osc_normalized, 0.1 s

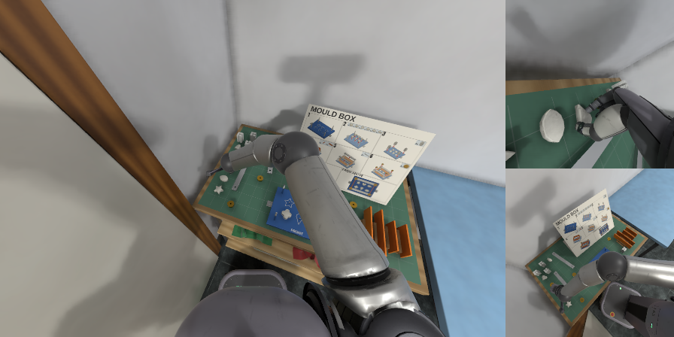R 573 101 795, 0 0 -100, 99 14 0, 10, tips 13 24 104, 13 56 105, 6 37 58, -8 34 52. Base. Head 0 54. Camera 124 0 1430, 58 0 -81, 0 -100 0

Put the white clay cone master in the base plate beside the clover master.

[-0.042, -0.057, 0.068, -0.001, 0.001, 0.071, 1.00, 0.000, 0.000, 0.000, 0.000, 0.000, 0.000, 0.000, 0.000, -0.007, 0.000, 0.000, 0.000, 0.000, 0.000, 0.000, 0.000, 0.000]
